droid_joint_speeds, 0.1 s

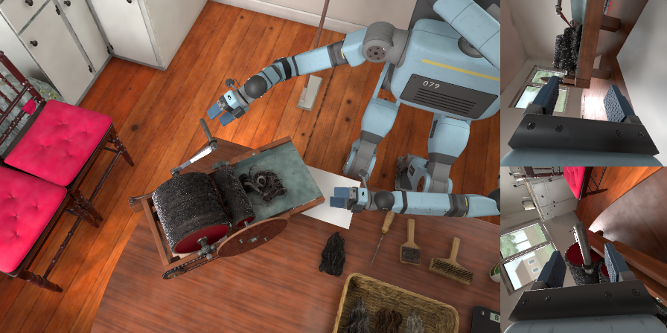R joints 1 53 31 113 21 -82 -55, 494 -738 293, 61 -61 -51, -35 36 -86, 65. L joints 58 3 -85 78 55 3 93, 569 -264 122, 25 -97 0, 0 0 -100, 75. Torso joints 128. Camera 1180 -351 1420, -43 -17 -89, -34 94 -1

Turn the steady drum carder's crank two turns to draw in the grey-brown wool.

[0.14, 0.01, -0.26, -0.53, -0.07, 0.45, -0.03, 0.31, 0.25, -0.47, -0.24, -0.63, 0.10, 0.21, 0.16, 0.20, 0.001]
